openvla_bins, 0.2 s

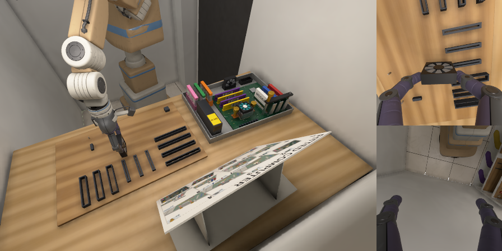R -820 -622 848, 3 64 76, 60 60 -53, 126, tips 0 -74 146, 0 74 147. L -237 54 621, 3 64 77, 32 72 -62, 54, tips 0 35 146, 0 -36 146. Base. Camera 602, -3 -64 -76

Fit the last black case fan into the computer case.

128 129 128 128 128 128 255 128 128 128 128 128 128 128 129 128 128 128 128 79 128 128 128 128 128 128 102 104 138
